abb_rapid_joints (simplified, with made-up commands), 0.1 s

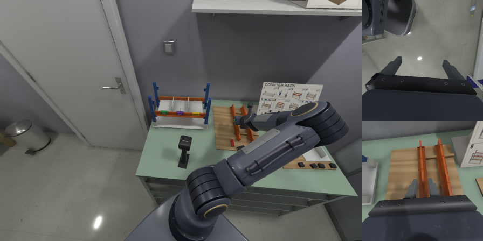R joints -59 -39 -130 101 -13 -4 145, 194 -735 76, 45 -54 -71, -77 -64 0, 28. L joints 43 -29 -22 123 -21 67 -39, 89 440 253, 0 0 -100, -34 94 0, 110. Torso joints 414. Base. Head -45 48. Camera 25 -57 742, 47 -47 -75, -71 -71 0
T_ROB_R: MoveAbsJ [-59.1,-38.6,-129.8,100.7,-12.7,-4.3,144.7], v10, fine, tool0;
T_ROB_R: g_MoveTo 27.8;
T_ROB_L: MoveAbsJ [42.8,-29.4,-21.9,123.2,-20.7,67.1,-38.8], v10, fine, tool0;
T_ROB_L: g_MoveTo 110.0;
Set_torso [413.6];
Set_base [0.0,0.0,0.0];
Set_head [-45.1,48.3];

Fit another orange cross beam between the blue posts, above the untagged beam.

T_ROB_R: MoveAbsJ [-60.3,-39.4,-130.7,99.8,-12.6,-4.4,144.4], v50, fine, tool0;
Set_head [-44.9,48.3];
